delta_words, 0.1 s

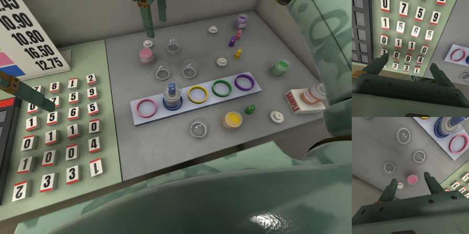R -55 234 393, 1 100 -1, -38 -1 -93, 70. L -315 229 107, 0 100 1, 96 0 29, 110. Base. Camera 1191, 0 92 40, 100 0 0

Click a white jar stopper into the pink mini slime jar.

R left 5 down 5 away 21 tipaway 1 cw 7 L right 0 tipaway 0 B500500500
